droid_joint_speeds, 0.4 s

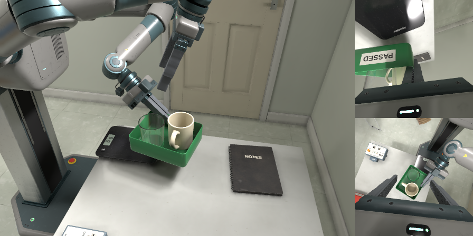R joints 121 25 -112 74 131 -109 35, 594 -201 343, -37 -7 -93, -19 98 0, 115. L joints 97 2 -111 118 37 -86 113, 595 -122 125, 76 -17 -62, 23 97 1, 3. Torso joints 637. Camera 754 -859 700, -15 79 -60, 98 19 0

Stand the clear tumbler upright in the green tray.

[0.00, 0.00, 0.00, 0.00, 0.00, 0.00, 0.00, 0.10, -0.08, -0.06, 0.00, -0.31, 0.05, -0.04, 0.03, 1.00, 0.002]
